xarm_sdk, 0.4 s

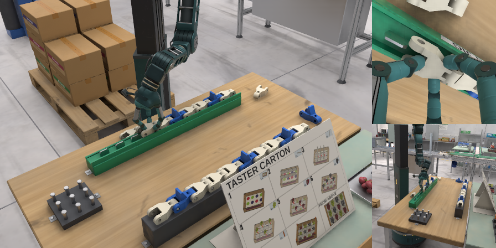R -44 -442 85, -2 -3 -100, 71 71 -4, 28, tips 0 -23 152, 20 11 152, -18 10 152. Base. Camera 262 -1548 921, -12 80 -59, 99 13 -4
arm.set_servo_cartesian([-44.2, -442.3, 85.4, -178.0, 0.5, 134.9])
arm.set_gripper_position(158)
arm.move_thumb(0.0, -22.7, 151.6)
arm.move_index(19.8, 11.4, 151.6)
arm.move_middle(-17.8, 10.3, 152.4)
base.move(0.0, 0.0, 0.0)

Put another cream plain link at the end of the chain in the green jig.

arm.set_servo_cartesian([-44.2, -442.4, 75.3, -177.9, 0.6, 134.9])
arm.set_gripper_position(73)
arm.move_thumb(0.0, -16.7, 149.6)
arm.move_index(12.8, 6.4, 148.8)
arm.move_middle(-9.8, 4.3, 148.3)
base.move(0.1, 0.0, 0.0)
